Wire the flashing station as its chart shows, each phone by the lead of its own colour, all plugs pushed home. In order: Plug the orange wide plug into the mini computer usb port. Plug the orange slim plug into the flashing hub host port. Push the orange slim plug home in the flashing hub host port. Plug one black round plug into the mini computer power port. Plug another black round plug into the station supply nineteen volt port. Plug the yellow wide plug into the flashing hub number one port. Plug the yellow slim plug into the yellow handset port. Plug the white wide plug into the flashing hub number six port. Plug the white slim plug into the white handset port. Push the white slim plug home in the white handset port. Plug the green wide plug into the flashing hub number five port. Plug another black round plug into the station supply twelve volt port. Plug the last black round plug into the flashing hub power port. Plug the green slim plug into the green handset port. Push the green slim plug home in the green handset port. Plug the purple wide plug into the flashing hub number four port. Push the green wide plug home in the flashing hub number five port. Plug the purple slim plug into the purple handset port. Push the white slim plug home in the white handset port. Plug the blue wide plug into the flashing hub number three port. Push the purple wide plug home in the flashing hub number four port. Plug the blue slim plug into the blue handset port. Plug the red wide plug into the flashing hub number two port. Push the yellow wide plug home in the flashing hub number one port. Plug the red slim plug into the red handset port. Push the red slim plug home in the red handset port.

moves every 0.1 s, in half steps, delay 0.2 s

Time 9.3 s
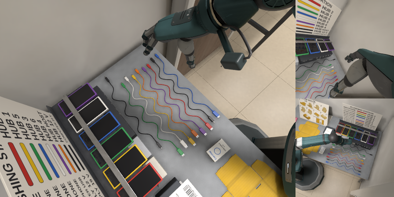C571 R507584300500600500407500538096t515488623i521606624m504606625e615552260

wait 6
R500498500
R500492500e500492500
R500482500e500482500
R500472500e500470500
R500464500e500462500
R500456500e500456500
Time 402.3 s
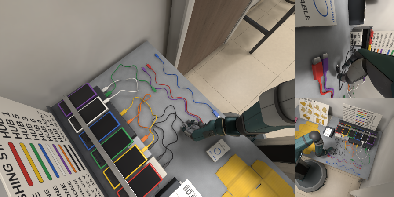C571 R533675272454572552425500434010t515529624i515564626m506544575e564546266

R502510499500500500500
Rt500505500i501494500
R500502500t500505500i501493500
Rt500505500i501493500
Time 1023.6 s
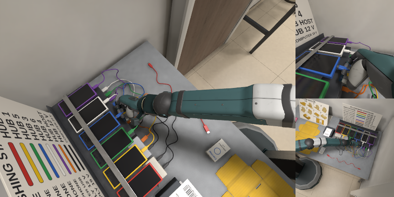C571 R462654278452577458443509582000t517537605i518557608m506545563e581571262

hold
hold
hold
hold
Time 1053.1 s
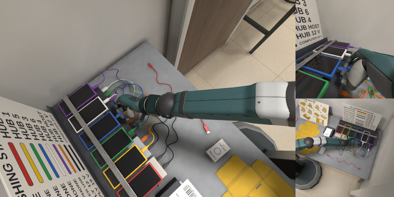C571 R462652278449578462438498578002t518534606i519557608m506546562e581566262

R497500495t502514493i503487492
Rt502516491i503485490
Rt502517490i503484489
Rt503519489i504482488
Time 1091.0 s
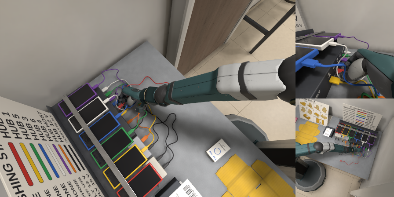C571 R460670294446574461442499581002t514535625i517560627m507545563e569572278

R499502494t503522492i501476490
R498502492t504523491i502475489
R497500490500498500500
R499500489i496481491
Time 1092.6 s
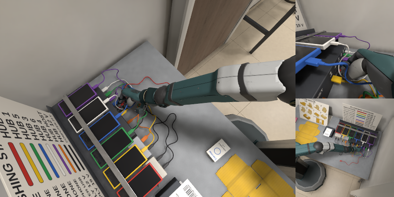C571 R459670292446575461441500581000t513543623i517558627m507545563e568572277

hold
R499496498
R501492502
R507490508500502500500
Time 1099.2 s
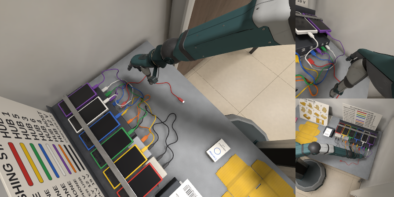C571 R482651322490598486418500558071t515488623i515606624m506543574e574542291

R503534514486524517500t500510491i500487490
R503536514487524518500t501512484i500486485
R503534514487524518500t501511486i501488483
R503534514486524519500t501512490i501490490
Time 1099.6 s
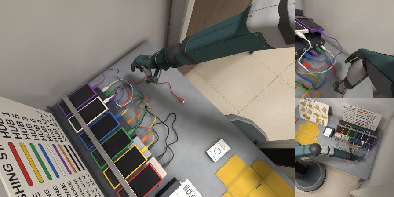C571 R482657324478595480428498570045t515506621i515589624m506543574e574546292

R503532514486524519500t500511496i501490496
R505536513485522518500t501513499i501490499
R504536516486522519500t501509500i501489500
R504534516484522520500i501495500
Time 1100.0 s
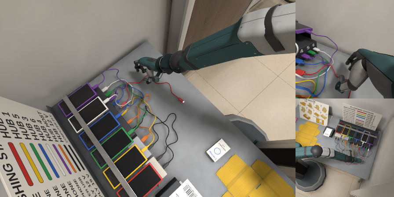C571 R482664327462589476442497581023t517520607i516574608m506543574e574553294

R505532513486520519500t500503500i500495500
R502520508491512512500t500499500i500499500
R502508504t499496499i500496499m500500499
Rt500499500i500498500m500500501
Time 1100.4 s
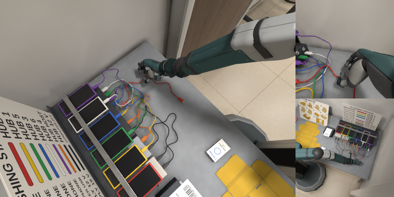C571 R482671329446580474455499589009t518530607i518565608m506543574e574561296

R501500502500500500500t500501499i500497499m500501500
Rt501507498i501495498m500500498
Rt500501500i500499500m500501500
Rt501504499i501496499m500500499
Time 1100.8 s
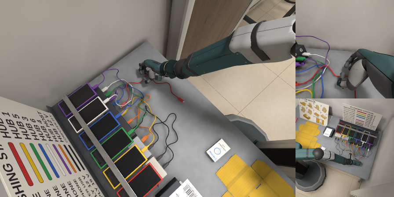C571 R482672330444579474457500590009t517529606i518562608m506543574e574562296

Rt500499501i499503501m500500502
hold
Ri499503501
hold
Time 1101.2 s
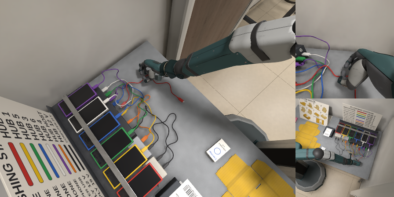C571 R482672330444579474457500590004t518532606i518560607m506544573e574562296

hold
R492510493500498500500
R482520485
R478526480500496500500
R479524482500496500500
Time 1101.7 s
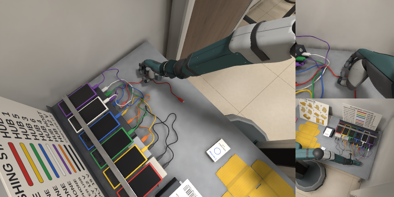C571 R481672329444579474457500590007t518531606i518562608m506543574e574563296

R483522486
R488518491500498500500
R492516493
R495516496
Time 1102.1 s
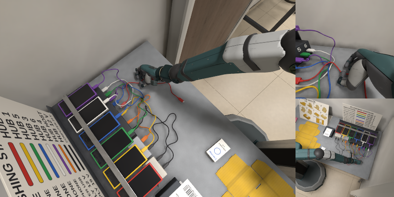C571 R477677326445579472454500589007t518531606i518562608m506543574e573571293

R496512497
R499512498
R499506498
hold
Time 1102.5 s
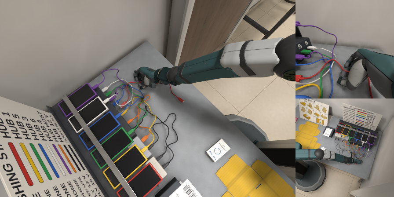C571 R476681325446579472454500589007t518531606i518562608m506543574e574575292

R500504500500500500500t500505500i501496500
hold
Ri501496500
Ri500495500
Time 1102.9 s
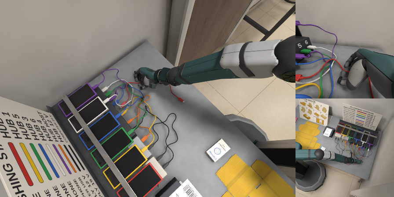C571 R475681325445579472454500589005t518532606i518561608m506543574e574576292

hold
Rt499502500i500496500
Rt499497500i500495500
hold
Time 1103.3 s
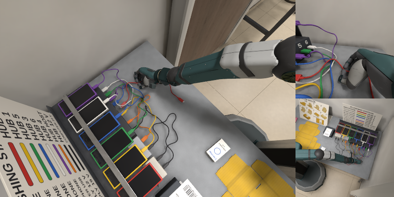C571 R475681325445579472454500589000t518536606i519556608m506543574e574576292

Ri501496500
Ri501496499
Ri501496499
R501502497i500498500
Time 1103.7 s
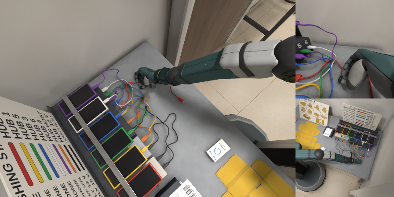C571 R475681325445579472454500589000t518534606i519553608m506543574e574576292

Rt500502500i500498499m500500499
Rt500505499i500496498m500500497
Rt500506498i501494496
Rt500506498m500500497
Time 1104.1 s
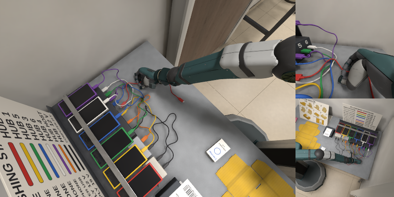C571 R475681325445579471454500589000t518534605i520550608m506543574e574576292

Rt500507498i501494496m500500497
Rm500500497
Rm500500497
Rm500500497
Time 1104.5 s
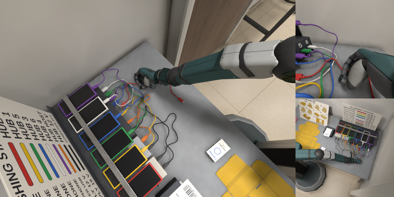C571 R475681324445579471454500589000t518536605i521549607m506544570e574576292

Rm500500497
R501496502m500500497
R502490504m500500497
R503486505t500505498i498495497
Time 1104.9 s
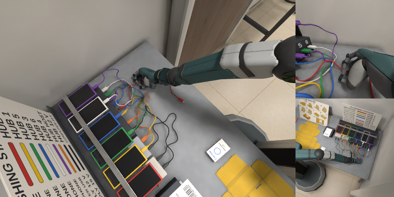C571 R476681324445579471454500589000t519536606i523549607m506544566e574576292

R506484503t500503499i498496498m500501498
R515480506500502500500i498497498m500501500
R519474510m500501501
R526472513500504500500t500503499i499496497m500500502
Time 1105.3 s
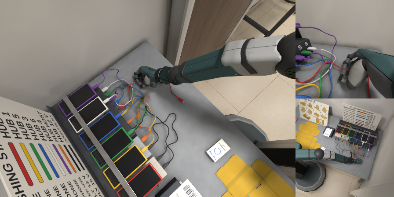C571 R477678325445579472454500589000t518536606i521549608m506544563e574573293

R527472512
R527470512500504500500
R526470513500504500500m500500501
R526472513500504500500
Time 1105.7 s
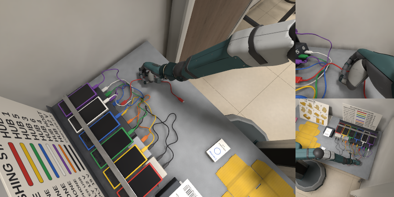C571 R481673327444579473456500590000t518536606i519549608m506544565e574564295

R525474512
R517482506500502500500
hold
hold
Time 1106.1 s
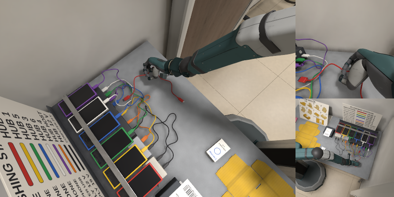C571 R487667330444579475458499591000t518536606i519550608m506544566e575556297

hold
R500500500
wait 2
R513484507500502500500
R523466513500504500500
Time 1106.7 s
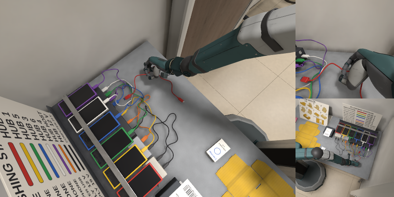C571 R487667330444579475459499591000t518536606i519550608m506544566e575554297

R530456518500504500500
R532460517499504498500
R533464518499506498500
R536472519500506500500
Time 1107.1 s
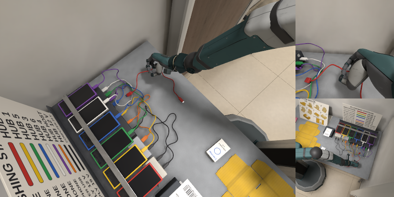C571 R491661333443579476460499592000t518536606i519550608m506544566e576548298

R541486521500506500500
R545500523500508500500
R544512526500508500500
R543520524500508500500
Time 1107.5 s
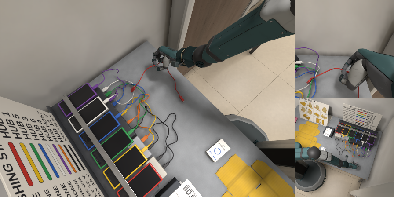C571 R498656337442579478464500593000t518536606i519550608m506544566e579540300

R539530522500506500500
R535536517500506500500
R530542518500506500500
R528544517
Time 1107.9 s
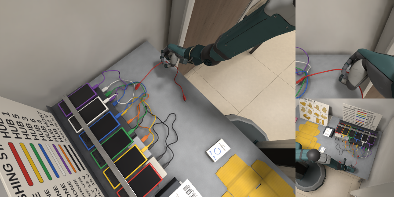C571 R507659341441579481469500595000t518536606i519550608m506544566e581541304

R527546515500504500500
R524542514500504500500
R516528509
hold
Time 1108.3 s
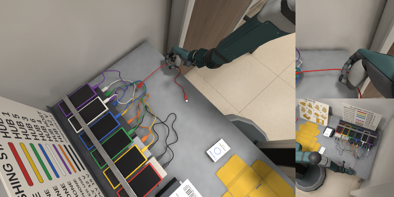C571 R513668345441579483472500596000t518536606i519550608m506544566e582548307

hold
hold
hold
hold
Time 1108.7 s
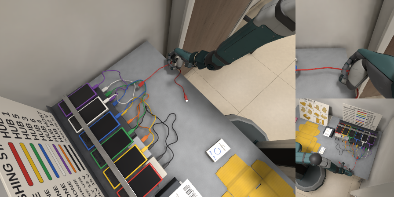C571 R515672346440579484474500596000t518536606i519550608m506544566e582551308

hold
R489478492500498500500
R478458485500496500500
R471446480500494500500
R472448479500494500500
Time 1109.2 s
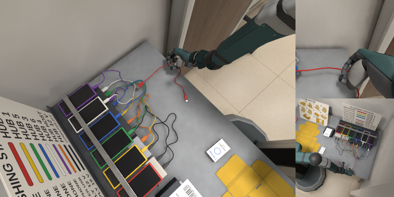C571 R513669345441579484473500596000t518536606i519550608m506544566e582550308

R472448479500494500500
R472448479500494500500
R472446479500494500500
R472448479500494500500
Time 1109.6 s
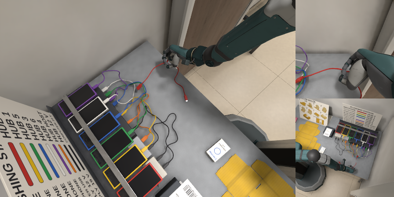C571 R508659341441579481469499595000t518536606i519550608m506544566e582541304

R474448478
R473446480500494500500
R473446480500494500500
R474446478500494500500
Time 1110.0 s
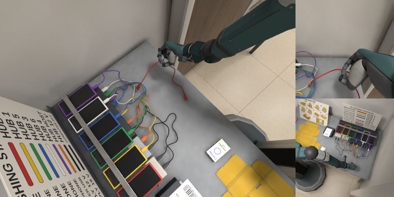C571 R502648337442579479465499594000t518536606i519550608m506544566e582533300

R477446479
R478446480498496501500
R476444481500496500500
R478444480500494500500
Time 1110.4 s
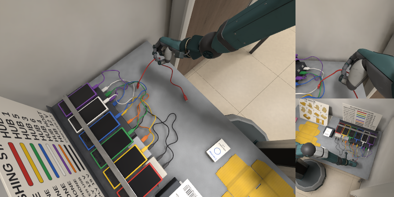C571 R497637333443579477462499593000t518536606i519550608m506544566e583525296

R489442483
R502442487
R518446492
R529452498499502498500
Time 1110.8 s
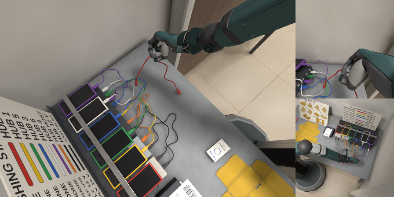C571 R494625329443579476460499592000t518536606i519550608m506544566e586518293

R523472501
hold
R502500499500500500500t500504498
Rt500505498i501495496m500500499
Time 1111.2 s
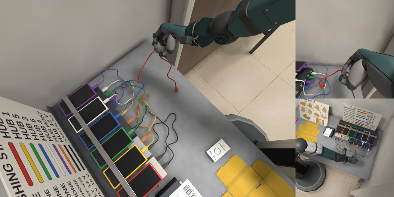C571 R499617329443579476461500592000t518536606i519550608m506544566e591510291

Ri501494496m500500498
Rt501506498
Rt501506497i502493495m500501498
Rt501507497
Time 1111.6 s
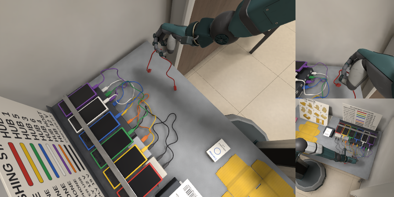C571 R499617329443579476461500592000t517536606i520550608m506544564e591509291

hold
hold
hold
hold
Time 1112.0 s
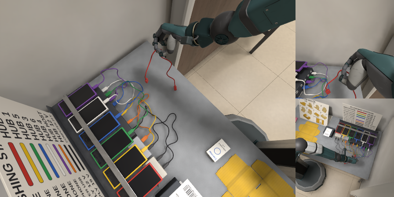C571 R499618328443579476460500592000t517537606i519550608m507545563e591509291

hold
hold
hold
hold
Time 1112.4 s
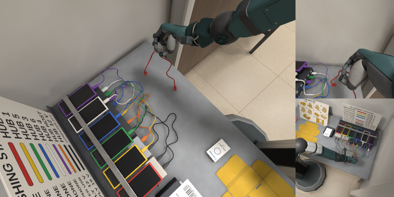C571 R499618329443579476460500592000t517537606i519550608m507545563e591509291

hold
hold
hold
R518500495
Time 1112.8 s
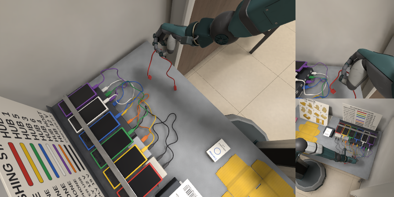C571 R499618329443579476461500592000t517537606i519550608m507545563e591509291

R534502488
R544502485
R544504485500502500500
R543506483t501506497
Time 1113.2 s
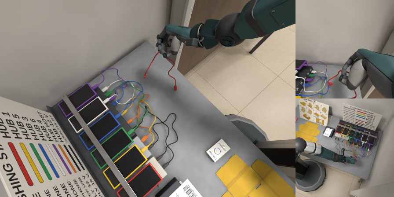C571 R503618327443579476461500592000t517537606i519550608m507545563e592508290

R540506482t501504499i501495497
R539510479t501503499i501496497m500499501
R538516477m500499502
R534520475
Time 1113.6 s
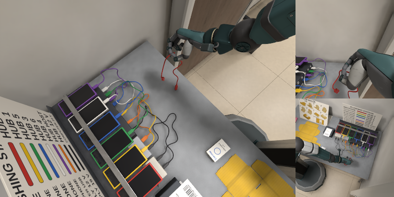C571 R512619324443579477462500592000t517536606i519550608m507545563e595504289

R529524477500498500500m500500502
R517534486
R505542497500500500500
R497546506
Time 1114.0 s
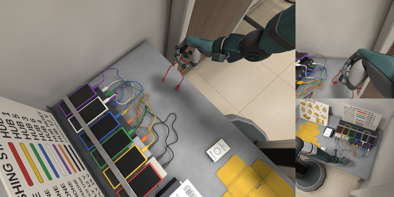C571 R518623319443579476461499592000t517536606i519550608m507544565e595504289

R492544511
R490540515500502500500
R487538518
R484536520500502500500
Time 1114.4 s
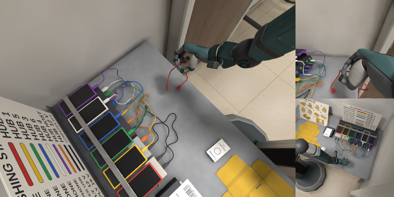C571 R518632320443579477461500592000t517536606i519550608m507544566e591510291

R480534522500502500500
R479532525
R479532528500502500500
R479532528
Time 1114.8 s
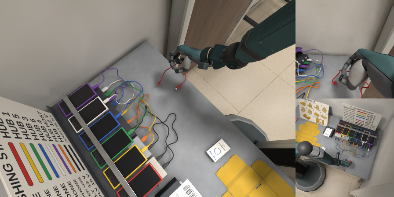C571 R514640324443579477462500593000t517536606i519550608m507544566e587518295

R479530528500502500500
R478530526
R478530526501502502500
R478532526
